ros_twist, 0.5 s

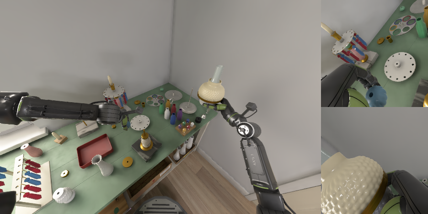R 563 -252 292, 56 82 -11, 83 -56 0, 72, tips 15 5 124, 23 91 125, 5 93 125, -10 43 56, -22 41 51. L 454 188 209, -1 -1 -100, -97 -26 1, 32, tips 15 -23 124, 24 -70 126, 7 -69 125, -10 -41 57, -22 -41 52. Base. Head 1 43. Camera 107 1 667, 73 1 -68, 1 -100 0

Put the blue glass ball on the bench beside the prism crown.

right_twist: {linear: {x: 0.000, y: 0.000, z: 0.000}, angular: {x: 0.00, y: 0.00, z: 0.00}}
right_gripper: {position: 0.057}
right_thumb: {thumb_x: 0.000, thumb_y: 0.000, thumb_z: 0.000}
right_index: {index_x: 0.000, index_y: 0.000, index_z: 0.000}
right_middle: {middle_x: 0.000, middle_y: 0.000, middle_z: 0.000}
right_ring: {ring_x: 0.000, ring_y: 0.000, ring_z: 0.000}
right_little: {little_x: 0.000, little_y: 0.000, little_z: 0.000}
left_twist: {linear: {x: 0.166, y: 0.141, z: -0.114}, angular: {x: 0.00, y: 0.00, z: 0.00}}
left_gripper: {position: 0.017}
left_thumb: {thumb_x: 0.002, thumb_y: -0.003, thumb_z: 0.001}
left_index: {index_x: 0.000, index_y: 0.000, index_z: 0.000}
left_middle: {middle_x: 0.000, middle_y: 0.000, middle_z: 0.000}
left_ring: {ring_x: 0.000, ring_y: -0.004, ring_z: -0.001}
left_little: {little_x: -0.001, little_y: -0.003, little_z: -0.004}
cmd_vel: {linear: {x: 0.000, y: 0.000}, angular: {z: 0.000}}
head: {pan: 0.00, tilt: 0.00}
